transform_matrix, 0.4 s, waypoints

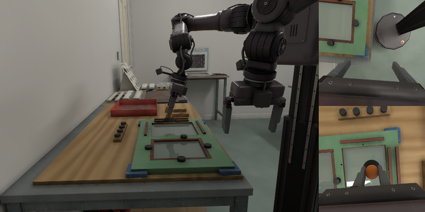R 403 -284 104, 26 -12 -96, -43 -90 0, 30. L 390 116 143, -9 -18 -98, -90 43 0, 110. Camera 833 484 330, -43 -87 -23, -89 45 -2
right matrix: 0.865 -0.427 0.265 0.403 -0.409 -0.904 -0.123 -0.284 0.292 -0.002 -0.956 0.104; gripper: 0.030
left matrix: -0.425 -0.901 -0.086 0.390 -0.883 0.434 -0.179 0.116 0.198 0.001 -0.980 0.143; gripper: 0.110

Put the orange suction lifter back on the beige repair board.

right matrix: 0.861 -0.435 0.263 0.405 -0.416 -0.900 -0.129 -0.440 0.293 0.002 -0.956 0.101; gripper: 0.000
left matrix: -0.425 -0.901 -0.086 0.390 -0.883 0.434 -0.178 0.115 0.197 0.000 -0.980 0.143
